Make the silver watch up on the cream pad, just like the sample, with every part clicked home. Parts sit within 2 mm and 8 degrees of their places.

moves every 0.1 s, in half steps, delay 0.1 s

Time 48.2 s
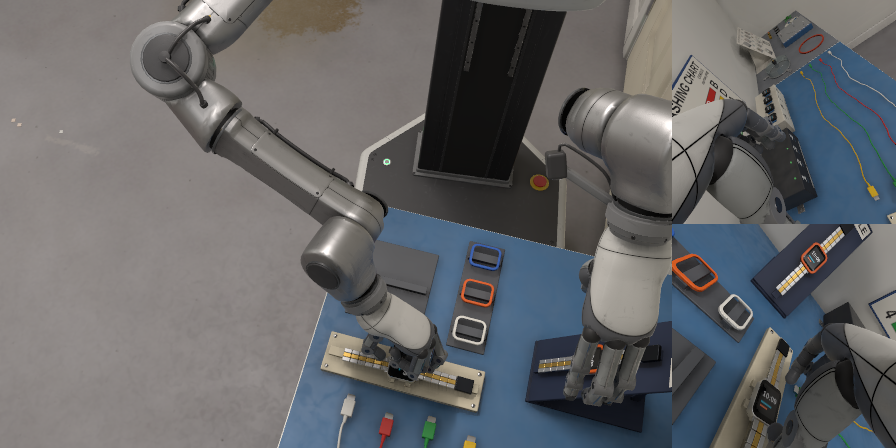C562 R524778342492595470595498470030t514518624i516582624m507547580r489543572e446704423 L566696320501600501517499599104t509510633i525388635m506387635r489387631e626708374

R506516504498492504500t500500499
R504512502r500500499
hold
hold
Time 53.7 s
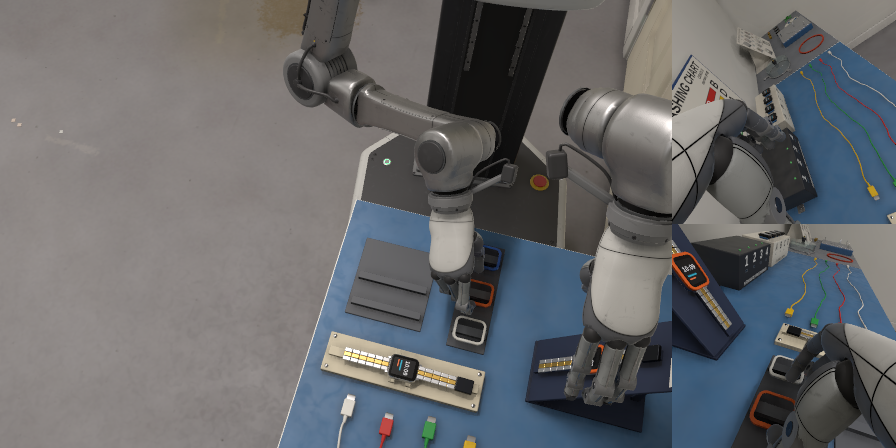C562 R554781373537592485468497405032t514517623i516584625m507547580r489543571e493767471 L566696321501600501517499599104t509510633i525388635m506387635r489387631e626708374

R512518497498496500500
R508518500498496500500
R502514502
R500508502
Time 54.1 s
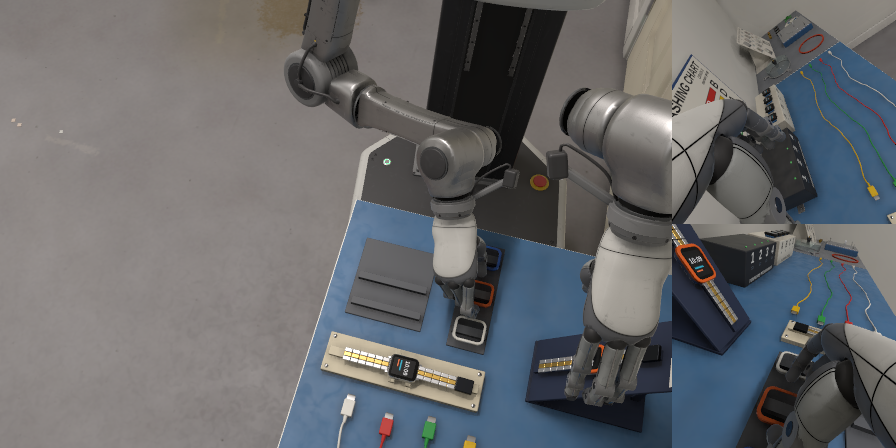C562 R556785372537592485470496405032t514517623i516584625m507547580r489543571e493767472 L566696320501600501517499599104t509510633i525388635m506387635r489387631e626708374

hold
hold
Rt500502499i500498499
Rt501505499i501495499
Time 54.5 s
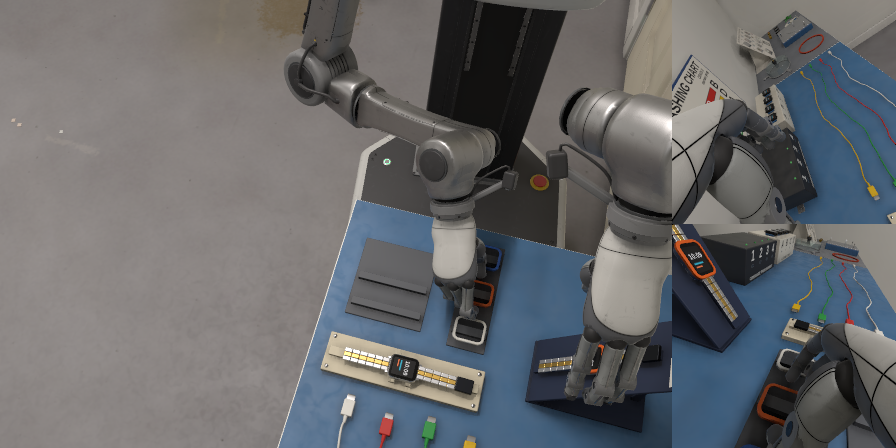C562 R556785372537592485470496405030t514519623i516583624m507547580r489543571e493767472 L566696321501600501517499599104t509510633i525388635m506387635r489387631e626708374

hold
Ri500496499
Ri500496500
Ri500495500
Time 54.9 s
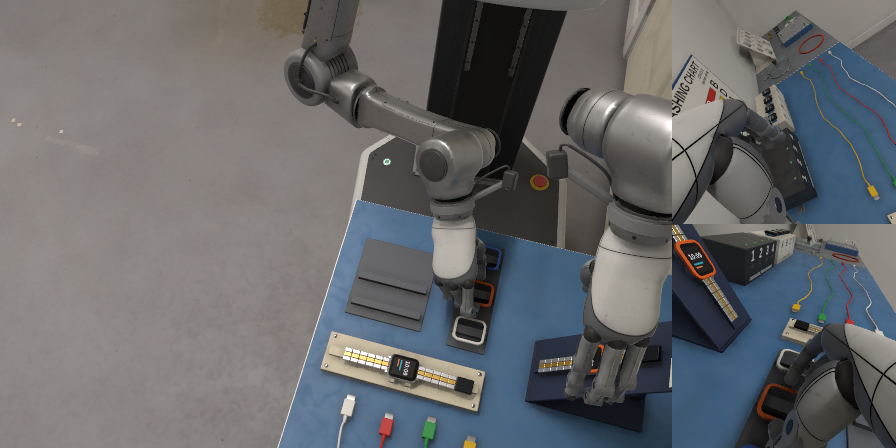C562 R556785372537592485470496405024t515522622i517578624m507547580r489543571e493767472 L566696321501600501517499599104t509510633i525388635m506387635r489387631e626708374

Rt500501500i500495500
Rt501503500i501495500
Rt501505500i500498500
Rt500502499i500498499
Rt500504499i501495498m500500497r500500498
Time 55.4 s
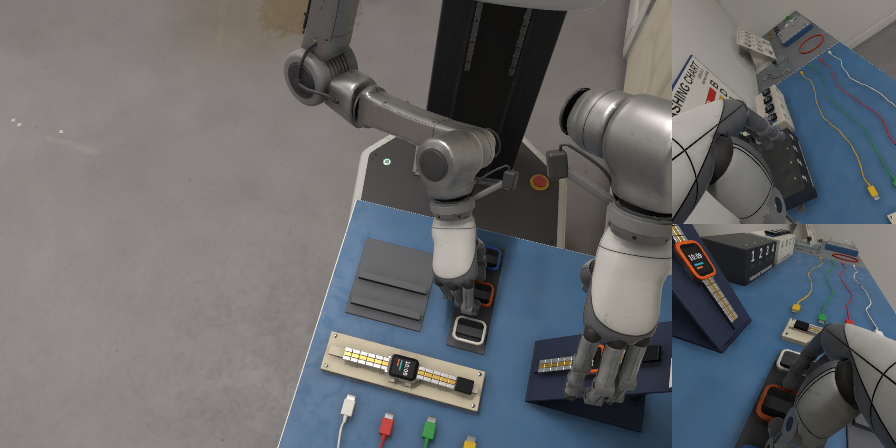C562 R556785372537592485470496405020t515524623i517574624m507547580r489543571e493767472 L566696321501600501517499599104t509510633i525388635m506387635r489387631e626708374

Ri501494498r500500497
Rt500505499i501493498m500500496r500500497
R500496502t500503500i500495499m500500497r500500497
R500476500m500500497r500500497
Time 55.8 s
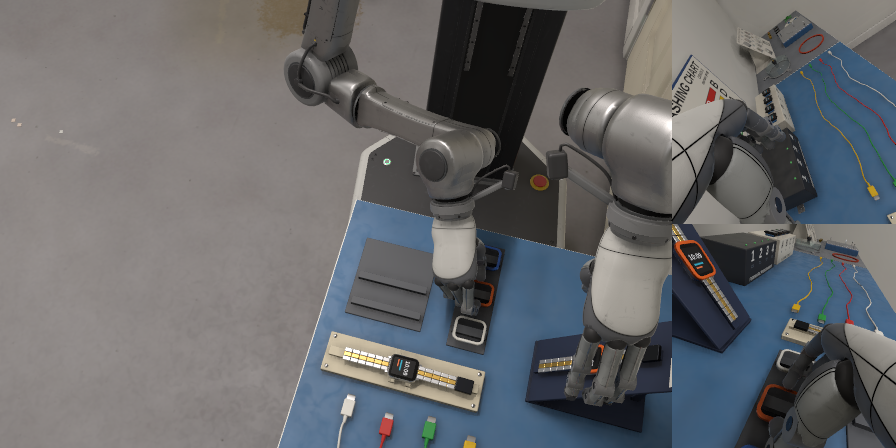C562 R556785372537592485470496405021t515523622i517574624m507547576r489544567e493767472 L566696321501600501517499599104t509510633i525388635m506387635r489387631e626708374

R494456494t500504499m500500497r500501497
R475460475e478486461
R451476453e461480454
R434486438500498500500
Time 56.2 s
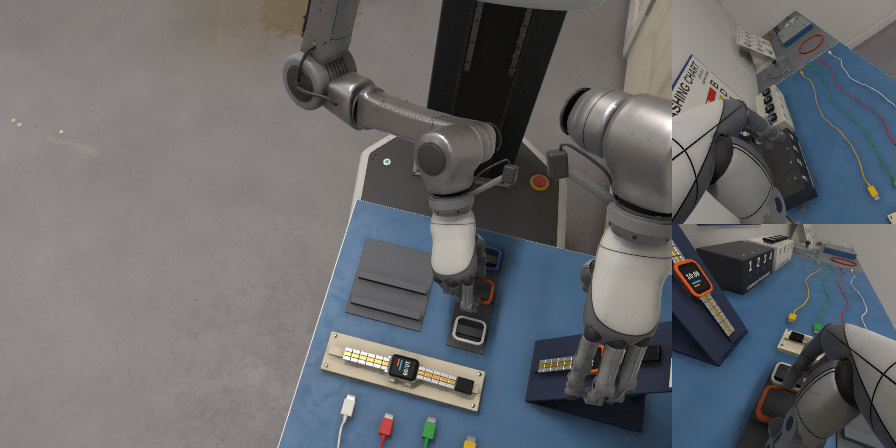C562 R551778367537592485470496405021t515523622i517573624m507547573r489544564e489765465 L566696321501600501517499599104t509510633i525388635m506387635r489387631e626708374

R428492432
R426494430t500505499i501495498m500501499
R428496432500500500500t500506499i501494498m500501498r500501499
R432496436t500507499m500501497r500501498
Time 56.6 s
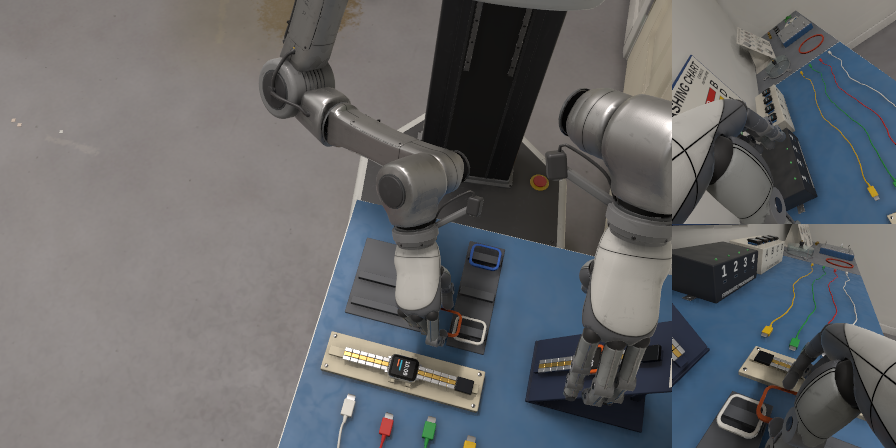C562 R537777353538592486471497404021t515523622i517573624m507548572r489545564e480759456 L566696320501600501517499599104t509510633i525388635m506387635r489387631e626708374

R441498443t500508499i501493497m500500497r500501497
R458504460498500500500t500508498i501492497
R473512478t500509498i501491497m500500498r500501498e483486487
R489516491t500507498i501493497e494494494
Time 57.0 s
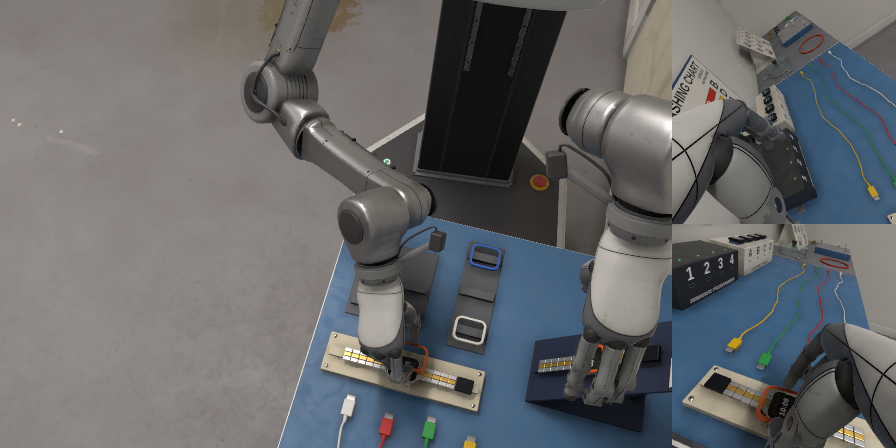C562 R526778342538591486472497404021t515523623i517573624m507548569r489546561e475755451 L566696320501600501517499599104t509510633i525388635m506387635r489387631e626708374

R498520498t500505499i501495498
R500514502t500504499i501496498m500500502r500499501
Rt500504499m500500503r500499502
Rt500504499r500499503
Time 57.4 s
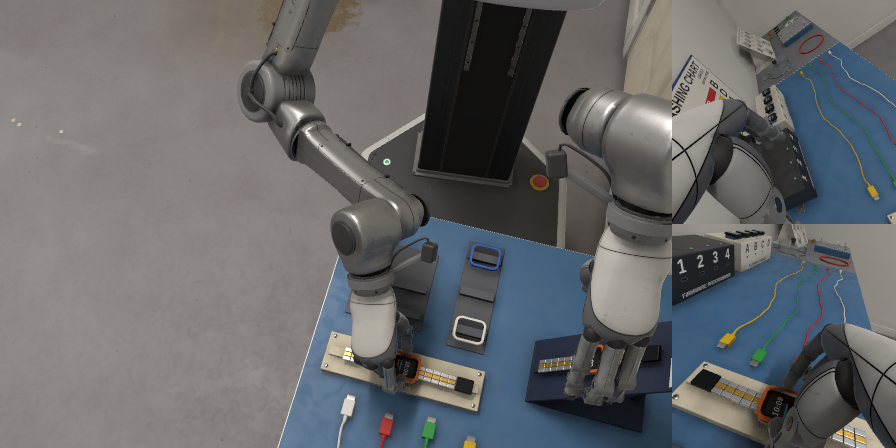C562 R525781341538591486472497404021t515523622i518573624m507548570r489546562e475755452 L566696321501600501517499599104t509510633i525388635m506387635r489387631e626708374

Rt500504499m500500502
Rt500505499
R502500502500502498500t500505499i500495499
R502504500498504496500t500505499
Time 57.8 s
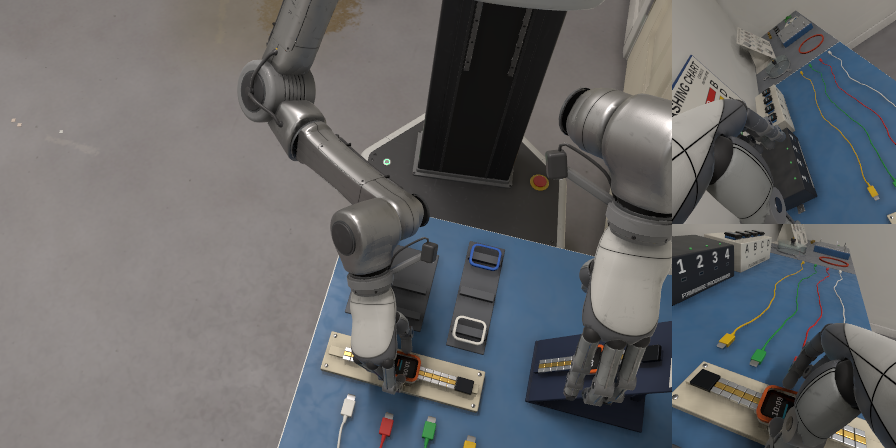C562 R525781341538591485471497404021t515523622i518573624m507548572r489545564e475756452 L566696321501600501517499599104t509510633i525388635m506387635r489387631e626708374

R500506500t500505499m500500499r500500499
R500504502t500505499i501495498
R500504502t500505499
R502506502
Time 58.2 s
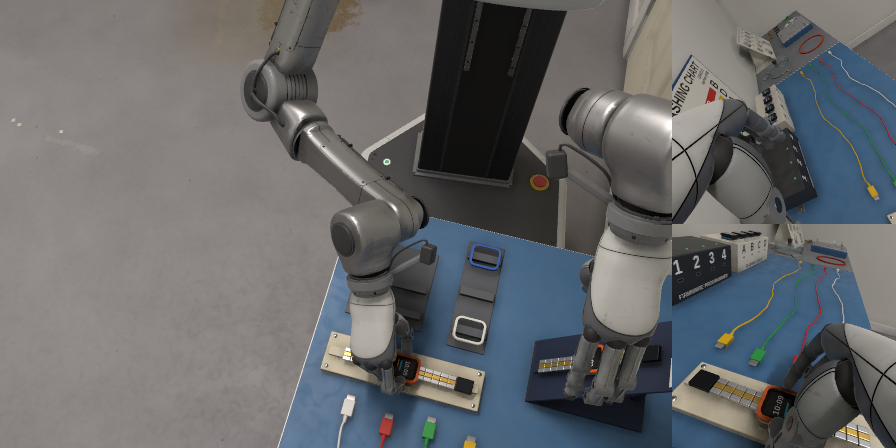C562 R525782341539591484470496405021t515523622i518573624m507548571r489545563e476756453 L566696321501600501517499599104t509510633i525388635m506387635r489387631e626708374

hold
Rt501507499i501493498m500500499r500501499
Rt500508499m500500498
Rt500509499i501491497r500501498
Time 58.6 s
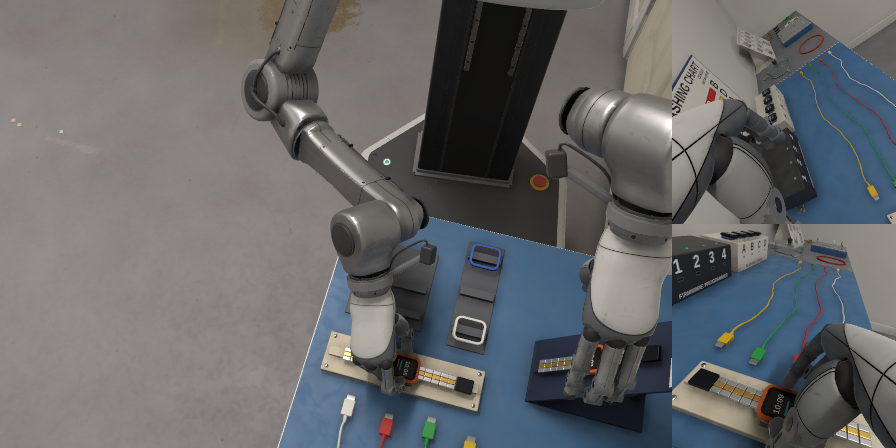C562 R525783341539591484470496405021t515523622i518574624m507548569r489546562e476756453 L566696321501600501517499599104t509510633i525388635m506387635r489387631e626708374

R500498502t501510499i502490497m500500498
Rt501510499
Rt501510498
Rt501510498m500501500
R500498502
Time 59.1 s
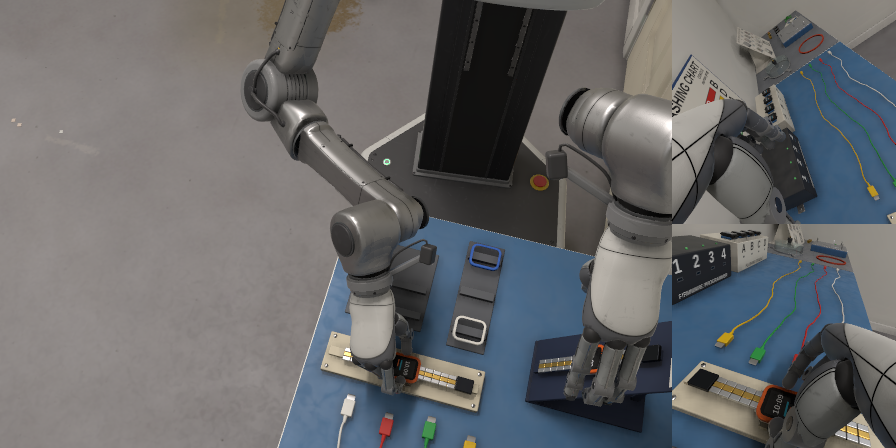C562 R525783341539591484470496405021t515523623i518573624m507548568r489547560e476756453 L566696321501600501517499599104t509510633i525388635m506387635r489387631e626708374

hold
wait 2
Rt501509498i501491496
Rt500504499i500496498
Rt500499500i500500501
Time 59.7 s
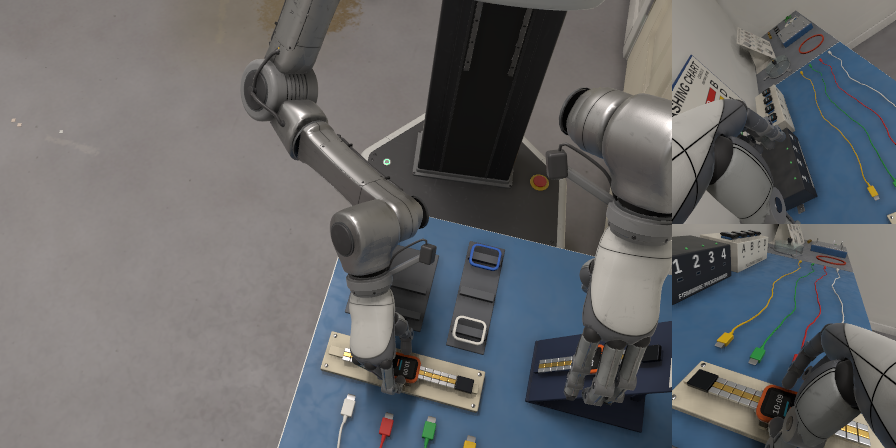C562 R525782341539591484470496405022t515523623i518573624m507549568r489547560e476756453 L566696321501600501517499599104t509510633i525388635m506387635r489387631e626708374

Ri500501500
Rt500499500
Rt500498500i500502500
Rt500498500i500502500
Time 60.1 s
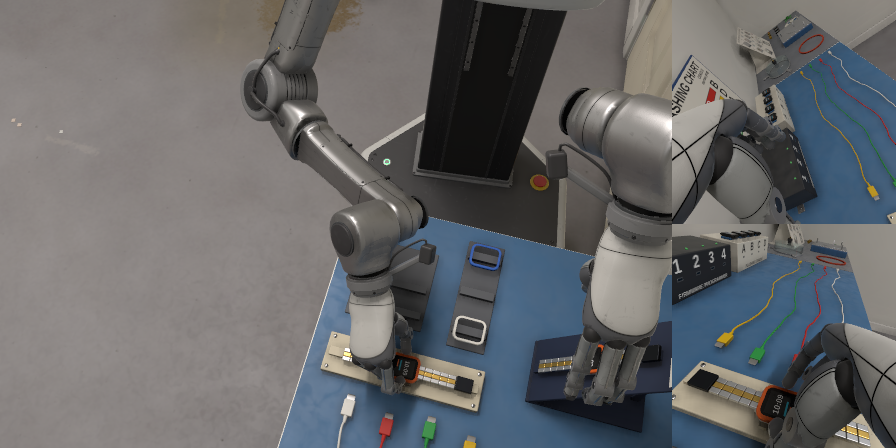C562 R525783341539591484470496405024t515522622i518575624m507549568r489547560e476756453 L566696321501600501517499599104t509510633i525388635m506387635r489387631e626708374

R502498502t499495501i499506500m500500501r500499501
Rt498492505i498510502m500499506r500498505
Rt498493505i498510503m500498508r500497507
Rt499497503m500498508r500498507
Rt500500499m500499506r500499505
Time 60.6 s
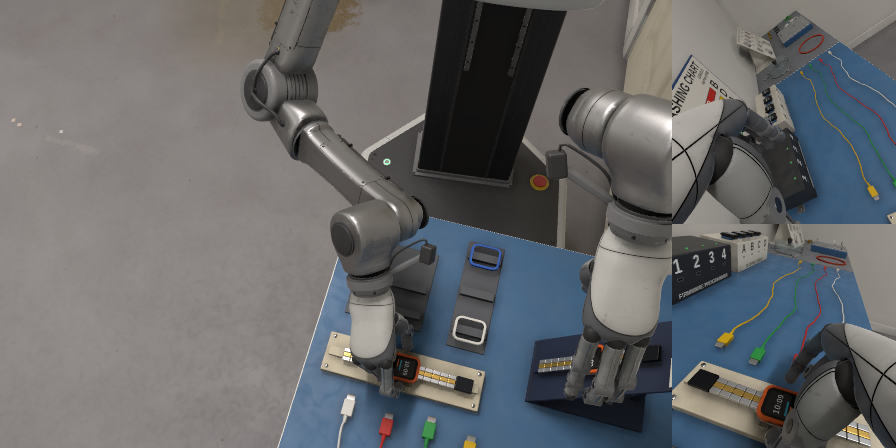C562 R525783341539591484470496405037t513514627i516586627m507547576r489543568e476756453 L566696321501600501517499599104t509510633i525388635m506387635r489387631e626708374

Rt500501499r500500503
R498488504r500500502
R492474506
R487462523498494502500
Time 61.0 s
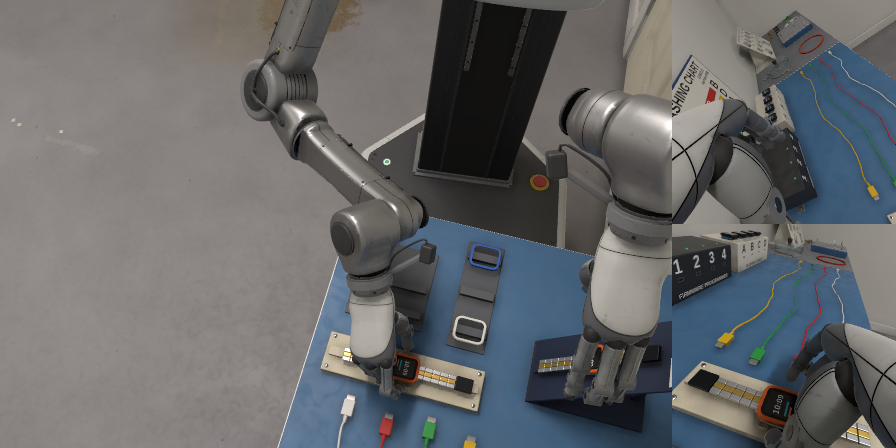C562 R524780341539591484470496405036t513515626i516587627m507547579r489543571e475756453 L566696321501600501517499599104t509510633i525388635m506387635r489387631e626708374

R485452545496486504500
R484444563492480506500m500500501
R482440575490474509500
R484440577492474508500
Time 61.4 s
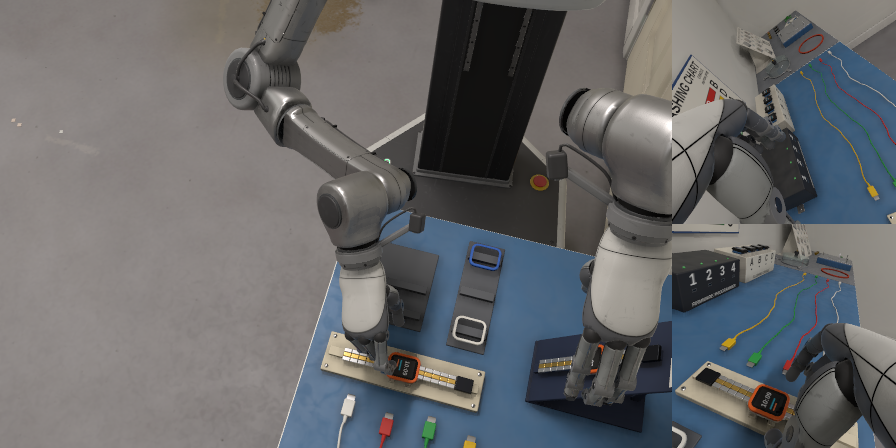C562 R520769353537592484483490402036t513515626i516587627m507547580r489543571e464752461 L566696321501600501517499599104t509510633i525388635m506387635r489387631e626708374

R488442573492476508500
R491454559494480506500
R494468540496484504500e455468517
R497480522498490502500e470476506
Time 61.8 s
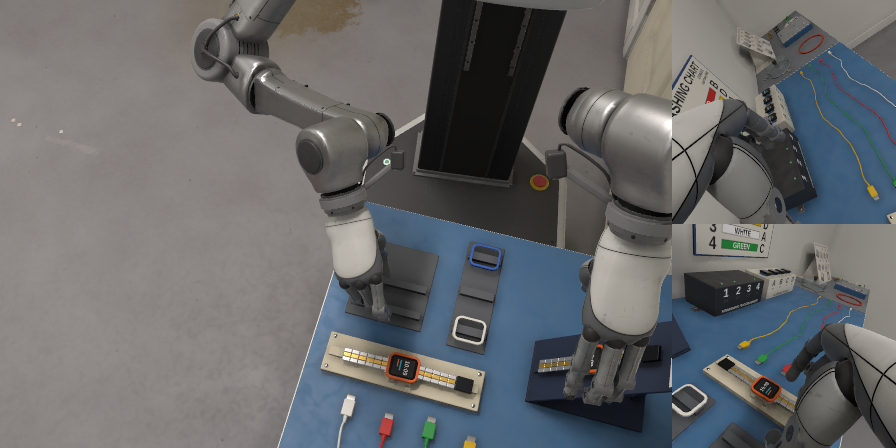C562 R518760365534593484497484401036t513515626i516587627m507547580r489543571e453746468 L566696321501600501517499599104t509510633i525388635m506387635r489387631e626708374

R499492510
R500498504
hold
hold
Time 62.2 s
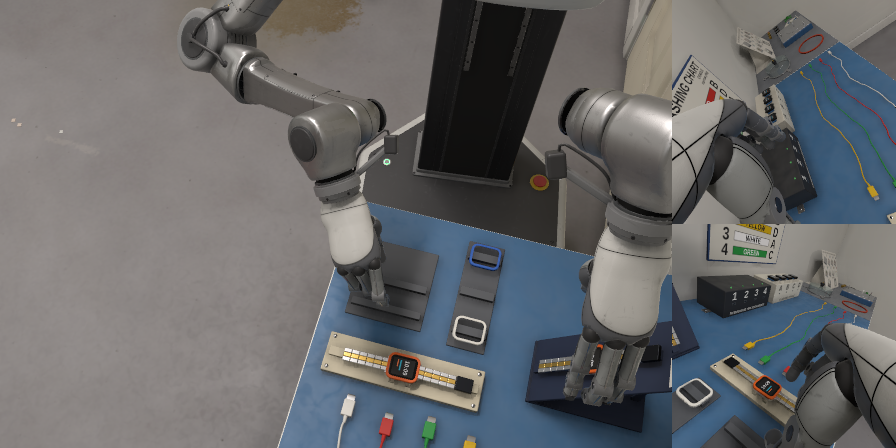C562 R517758367534593485500484401036t513515626i516587627m507547580r489543571e451745469 L566696321501600501517499599104t509510633i525388635m506387635r489387631e627708374

hold
hold
hold
hold
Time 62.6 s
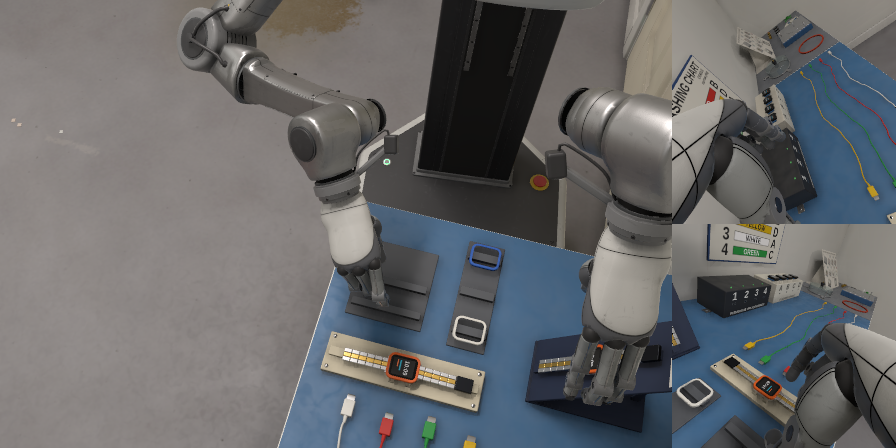C562 R517758367534593485500484401036t513515626i516587627m507547580r489543571e451745468 L566696321501600501517499599104t509510633i525388635m506387635r489387631e626708374

hold
hold
hold
hold
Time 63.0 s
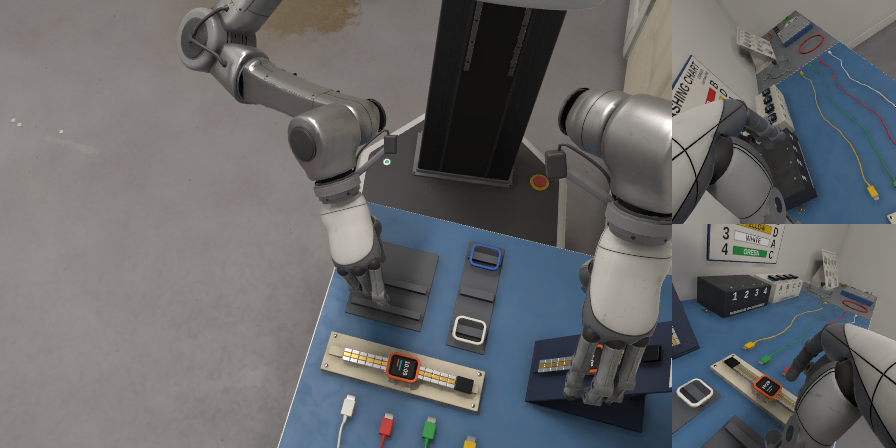C562 R517758367534593485500484401036t513515626i516587627m507547580r489543571e451745468 L566696321501600501517499599104t509510633i525388635m506387635r489387631e626708374

done
